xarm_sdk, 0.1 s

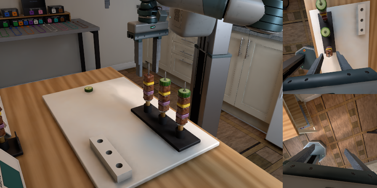R 449 -368 294, 0 0 -100, -14 -99 0, 128. L 401 517 188, 0 0 -100, 93 36 0, 56. Base. Camera 591 1272 496, -20 -87 -46, -98 21 1
right.set_servo_cartesian([449.2, -368.1, 294.1, -180.0, 0.1, -7.8])
right.set_gripper_position(850)
left.set_servo_cartesian([401.0, 517.1, 187.9, -179.9, -0.1, 110.9])
left.set_gripper_position(369)
base.move(0.0, 0.0, 0.0)

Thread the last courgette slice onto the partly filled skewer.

right.set_servo_cartesian([449.6, -368.2, 293.9, -179.9, 0.2, -7.8])
left.set_servo_cartesian([437.9, 474.9, 185.4, -179.9, -0.1, 115.5])
base.move(0.1, -0.1, 0.0)
